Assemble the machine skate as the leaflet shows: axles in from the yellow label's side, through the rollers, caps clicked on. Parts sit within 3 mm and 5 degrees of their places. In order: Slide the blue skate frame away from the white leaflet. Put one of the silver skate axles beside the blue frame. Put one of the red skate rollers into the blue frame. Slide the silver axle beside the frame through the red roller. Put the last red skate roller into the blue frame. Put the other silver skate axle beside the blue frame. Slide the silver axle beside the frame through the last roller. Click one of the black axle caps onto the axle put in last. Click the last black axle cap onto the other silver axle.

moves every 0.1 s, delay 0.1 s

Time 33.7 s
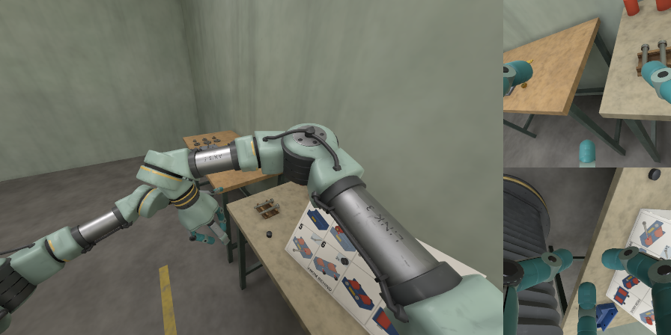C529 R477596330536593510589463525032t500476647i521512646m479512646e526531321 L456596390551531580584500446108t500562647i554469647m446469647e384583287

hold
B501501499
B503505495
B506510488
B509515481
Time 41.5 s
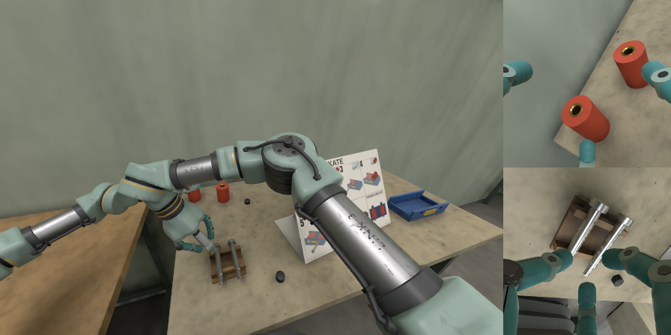C529 R469601327536593511589462527032t500476647i521512646m479512646e518535319 L429592388550531581585500448108t500562647i554469647m446469647e371574274

L458525494
L471522495
L485513497
L495506498
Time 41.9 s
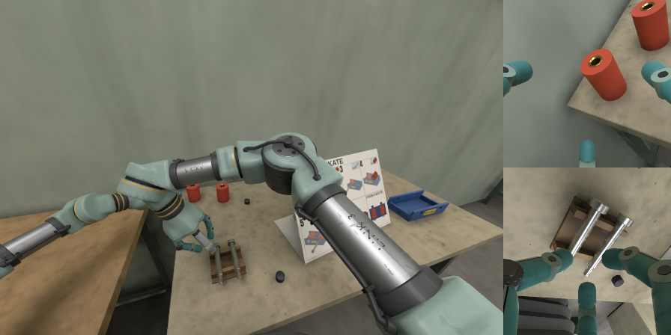C529 R469601327536593511589463527032t500476647i521512646m479512646e518535319 L415600386549531582586500449108t500562647i554469647m446469647e369579269

hold
hold
hold
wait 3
R502499500 L502498499
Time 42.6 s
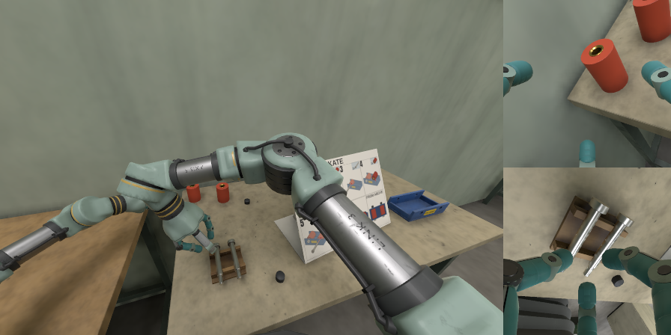C529 R469601327536593511589463527032t500476647i521512646m479512646e518535319 L413602386549531582586500449108t500562647i554469647m446469647e369581269

hold
hold
L502498499
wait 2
R507513500500499500500 L509504510
R512527502 L516509521
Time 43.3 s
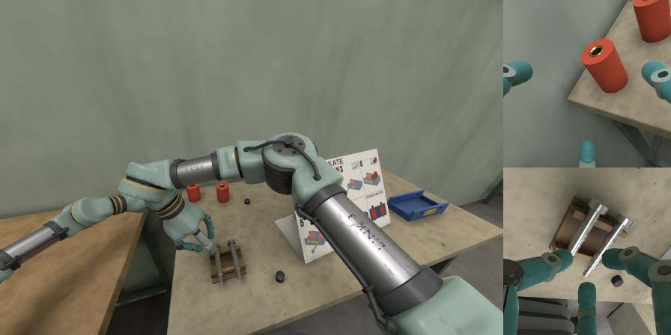C529 R469601327536593511589463527032t500476647i521512646m479512646e518535319 L413602386549531582586500449108t500562647i554469647m446469647e369581269

R517539504 L523515533
R518541505 L526517539500499501500
R515535503 L527516540
R511526501 L525513536
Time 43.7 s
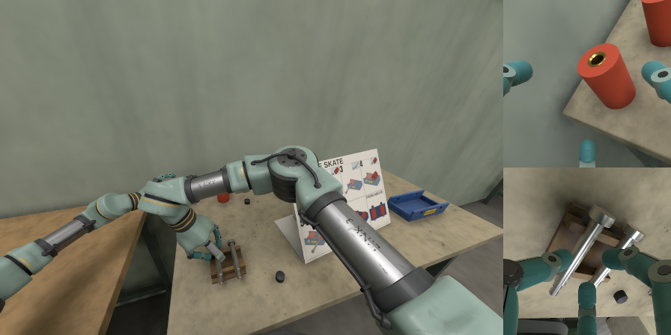C529 R474614329536593511588462528032t500476647i521512646m479512646e521542322 L420608398549531582586500449108t500562647i554469647m446469647e377585278

R507513499 L519509528
R504505499 L514506520
L508503510
L505500504
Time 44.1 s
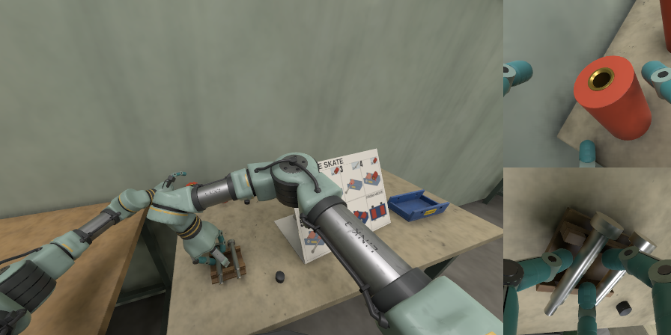C529 R476619329536593512588462528032t500476647i521512646m479512646e523547324 L427612409549531582586500449108t500562647i554469647m446469647e389589290

hold
L502498499
hold
Rt500504500i498498501m503498500 Lt500494500i497501500m503501500
Rt500505500i497498501m504498500 Lt500493500i496502500m504502500
Rt500501500m504498500 L501499498
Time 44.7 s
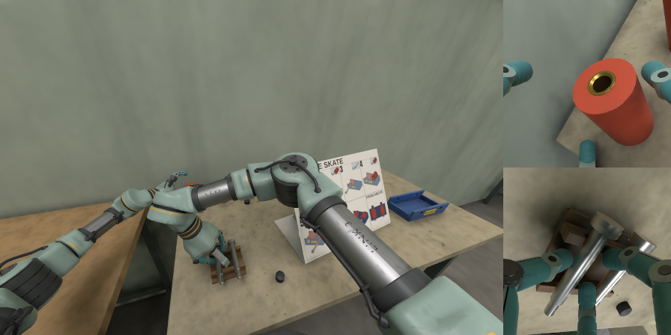C529 R476619329536593512588462528031t500477647i520512646m480512646e523547324 L427612409548531582586500449106t500560647i553469647m447469647e390589290

Rt500500499i496497500m504498500 L501500498t500499500i496502500m504502500
R503502499i495497500m504498500 Lt500504500i496502500m504502500
Rm504497500 L501500499i496502500m504502500
Ri495497500m504497500 L501500499i496502500m504502500
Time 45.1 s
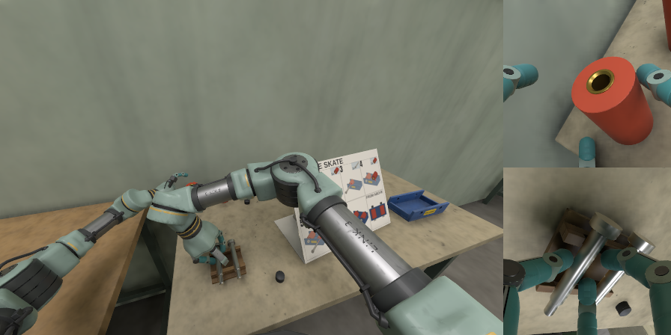C529 R476619330536593512588462528026t500477647i519512647m485509647e523546324 L427613409548531582586500449097t500558647i548472647m452472647e390589290

Ri495496500m504497500 L501501499i496502500m504502500
Ri495496499m504498500 Li496503500m504502500
Ri494496499m505498500 L502500498i496503500m504503500
Rm505497500 L502500498i496503500m504503500
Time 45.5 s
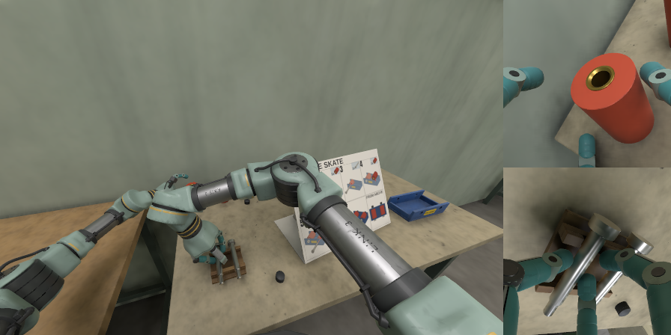C529 R476619330535593513588462528022t500477647i518511648m489506647e523546324 L427613409548531582586500449092t500560647i544474647m456474647e390590290

Ri494496499m505497500 L502501498i496502500m504503500
Ri494495499m505496499 L501501498i496502500m504502500
L501501498i496502500m504502500
Rt500501500i494495499 L501501498i495503500m505502500
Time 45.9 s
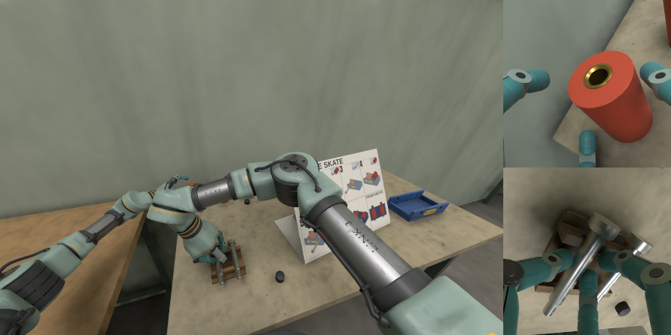C529 R476619330536593513588462528018t500476647i516511648m493505648e523546324 L427614409548531582586500449085t500560647i539477647m461477647e391590290

Rt500501500i494495499 Li495503500m505503500
Ri494495499 L502501499i495503500m505503500
Ri495497500 Li495503500m505503500
Ri495497500 L502500498i495503500m505503500
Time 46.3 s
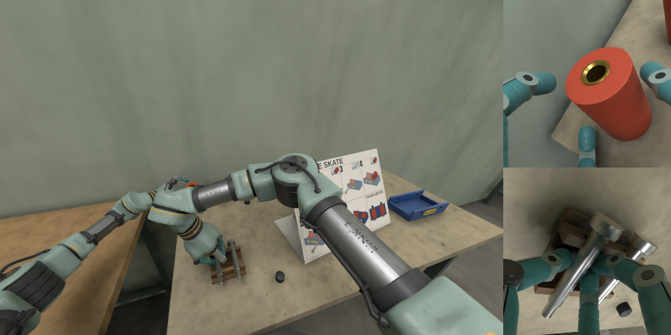C529 R476620329536593512588462528012t500476647i510506647m496505647e523547324 L427615409548531582586500449077t500560647i534480647m466480647e391591290

Ri494497499 L501500498i495503500m505503500
Rt500504498i496497497m504496497 L501500498i495503500m505503500
Rt500505498i495497496m505496496 L501500498i495503500m505503500
Rt500505498i495497496m506495496 L501500498i495503500m505503500
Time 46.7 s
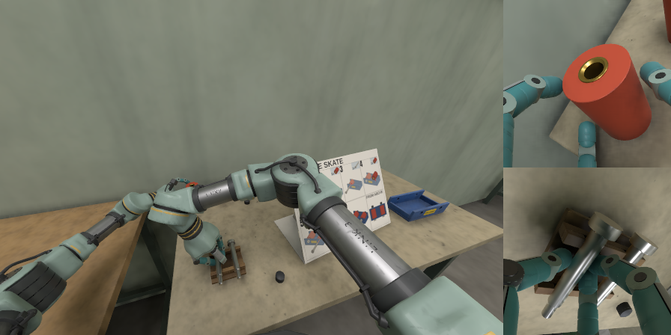C529 R476620329536593511588462528010t500476647i508505648m495504647e523547324 L427616409548531582586500449068t500560647i528484647m472484647e391591290

L501500498i495503500m505503500
L501500498i495503500m505503500
L502500498i495503500m505503500
L502501498i495503500m505503500
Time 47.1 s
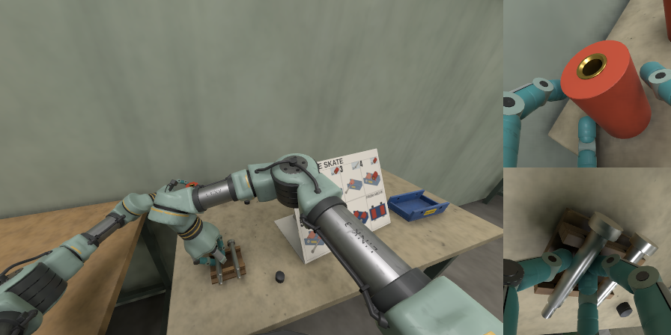C529 R476620329536593511588462528010t500476647i508504647m495504647e523547324 L426617409548531582586500449058t500560647i522487647m478487647e391592290

L502501498i495503500m505503500
L502501498i499501499m503502499
Lt500493500i495503498m504503498
Li496503498
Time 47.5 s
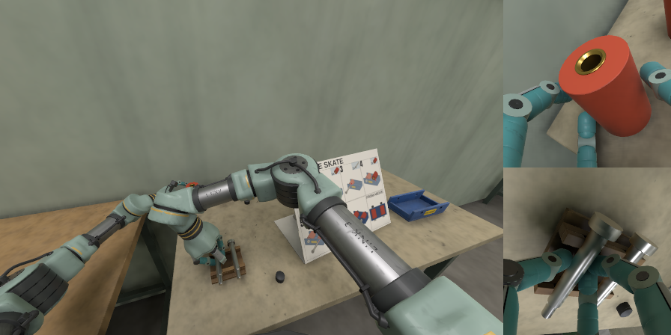C529 R476620329536593511588462528010t500476647i508504647m495504647e523547324 L426618409548531582586500449052t500560647i518489647m483490647e392592290

Lt500493499i495503498m503503498
Lm503503498
Lt500495500
Li497504498
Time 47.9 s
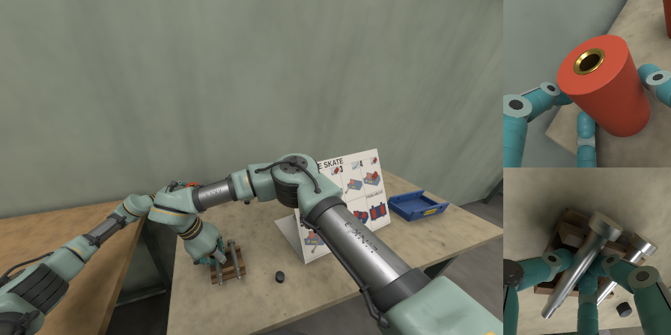C529 R476620329536593511588462528010t500476647i508504647m495504647e523547324 L427618409548531582586500449047t500557646i516489646m484490646e392593290

hold
L501497498
L501497497
hold
hold
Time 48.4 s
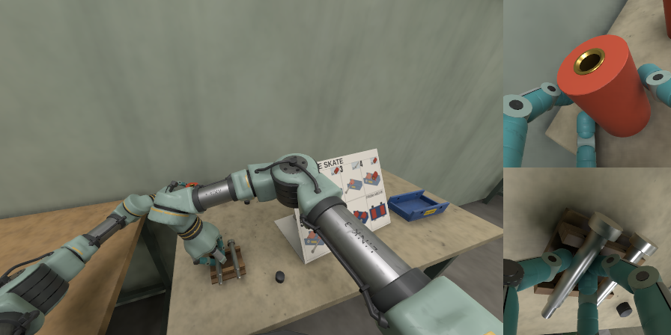C529 R476620329536593511588462528010t500476647i508504647m495504647e523547324 L427618409548531582586500449047t500557647i515490646m485490646e392593290

hold
R501483498t500507498i493496496m507495496e500493499 L501497498t500494500i497505498m504504498
R501469498500503501500t500511496i488493493m512492492e501484498 Lt500489500i492507496m509507496
R498462495502513504500t500515494i483491489m517489488e506483499 L501496498t500484499i486510492m514510492
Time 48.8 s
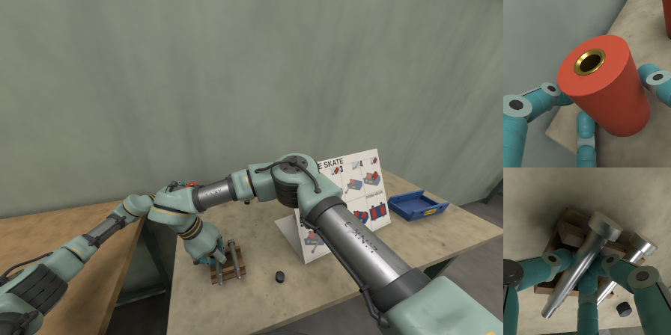C529 R476619329536593511588462528010t500476647i508504647m496503647e523547324 L426618408548531582586500449047t500557647i515490646m485490646e391592290

R496464491503524508500t500515494i483491489e509489501 Lt500483499m512510493
R494471488503533511500e511501504 L501495498i490510493m508509494
R494477487503537512500 L502494498i493511495m505509496
R493482486503539512500 L502489498i494511495m504510496
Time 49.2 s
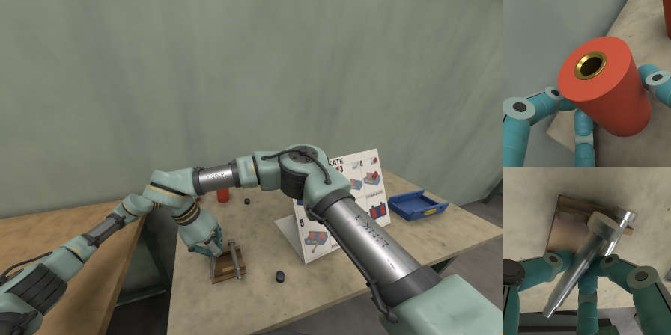C529 R474607327530595506595469506008t500477647i507503646m496503646e527542324 L426618408548531582586500449040t500557647i510490644m491491644e391592290

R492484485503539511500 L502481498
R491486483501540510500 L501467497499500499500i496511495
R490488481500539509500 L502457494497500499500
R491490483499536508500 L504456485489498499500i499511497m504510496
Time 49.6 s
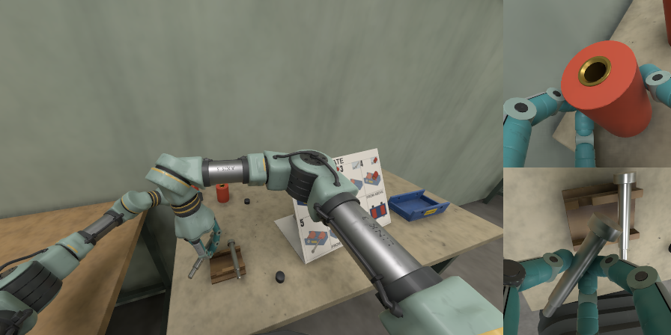C529 R471601322518598498590483460008t500477647i507503646m496503646e531546326 L426613408548531582586500449039t500557646i508491643m490491644e389589289

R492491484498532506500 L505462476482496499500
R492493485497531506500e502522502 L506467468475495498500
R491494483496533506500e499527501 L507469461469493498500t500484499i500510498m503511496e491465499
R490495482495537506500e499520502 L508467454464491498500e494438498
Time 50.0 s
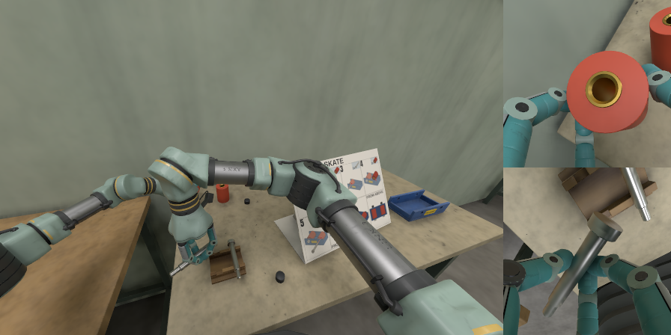C529 R467599316506599490567489427008t500477647i507503646m496503646e532552327 L428600402546545577588490453038t500557646i508492643m491491644e382571288

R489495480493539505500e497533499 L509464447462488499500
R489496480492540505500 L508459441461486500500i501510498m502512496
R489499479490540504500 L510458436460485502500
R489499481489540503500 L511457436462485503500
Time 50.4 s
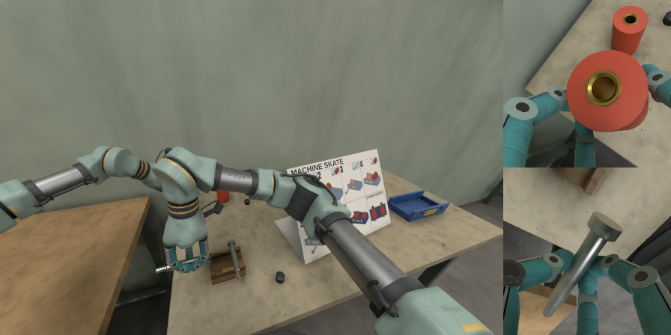C529 R463598310494598483529485405008t500477647i507503646m496503646e532564327 L430590385539573557592473472038t500557646i509493644m490492644e379551286

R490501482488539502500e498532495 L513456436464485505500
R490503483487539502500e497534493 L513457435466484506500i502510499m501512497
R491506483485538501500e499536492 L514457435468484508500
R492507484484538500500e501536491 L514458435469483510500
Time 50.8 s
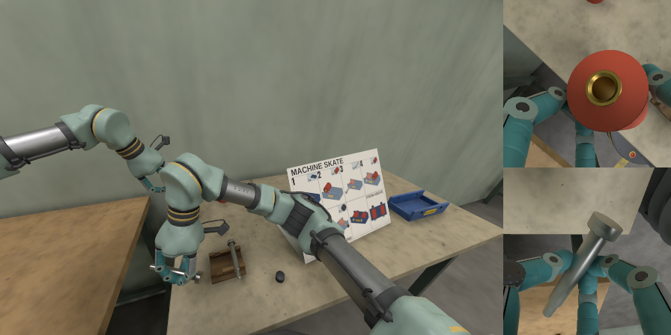C529 R458598303480595476483472405008t500477647i507503646m496503646e531576325 L433577362526593527596472503038t500557646i509493644m490492644e383531285

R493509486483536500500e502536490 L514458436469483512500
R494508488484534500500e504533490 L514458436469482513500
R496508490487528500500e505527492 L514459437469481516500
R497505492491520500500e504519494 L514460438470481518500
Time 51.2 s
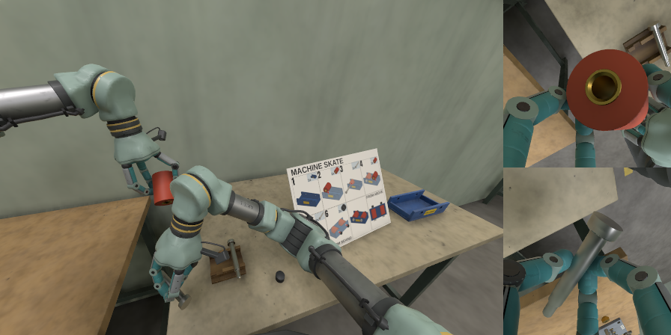C529 R454602298468589469446455429008t500477647i507503646m496503646e531589322 L436563339511599496595491530038t500557646i510493645m491492644e391514283

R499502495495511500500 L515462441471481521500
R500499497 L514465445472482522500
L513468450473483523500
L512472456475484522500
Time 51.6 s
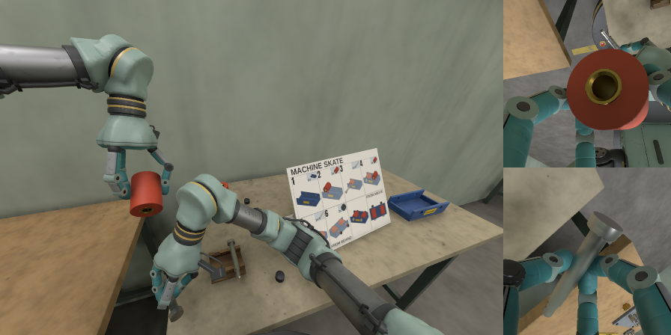C529 R453603297462587468434450444008t500477647i507503646m496503646e532593320 L439550318492592463583527549038t500558646i510493645m491492644e405499281

R501498499500500500500 L511478465480487519500
L509484475486490514500
L506491485492495507500
L503495493
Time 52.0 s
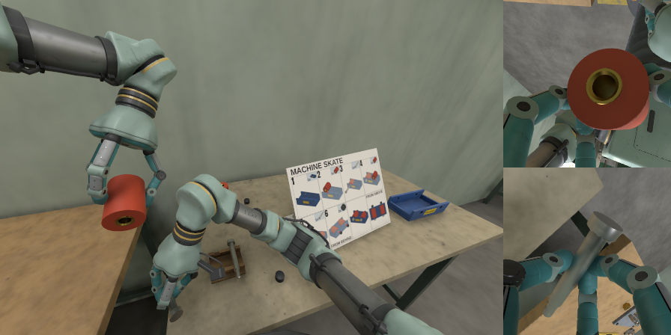C529 R453603297462587468434450444008t500477647i507503646m496503646e531593320 L441542305480576439564558550038t500558646i510494644m491493644e420488278

hold
hold
hold
hold
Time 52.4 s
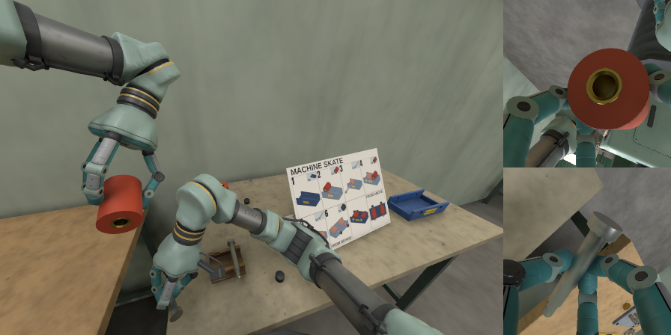C529 R453603297462587468434450444008t500477647i507503646m496503646e531593320 L441541303479574436562561550038t500558646i510494644m491493644e423487278

hold
L503500498
hold
hold
L502500499500500500500
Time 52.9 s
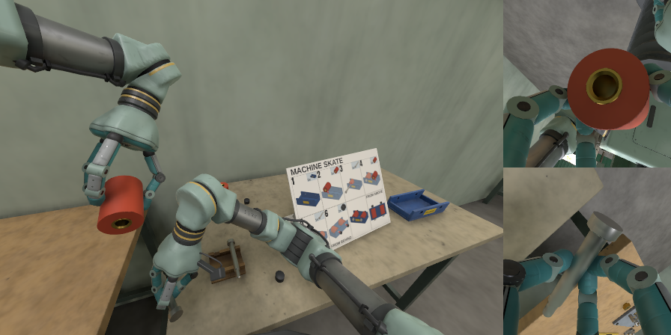C529 R453603297462587468434450444008t500477647i507503646m496503646e531593320 L442541303479574436562561550038t500558646i510494644m491493644e423487278

hold
L502499498
hold
L501498498 B500498499
B500491497
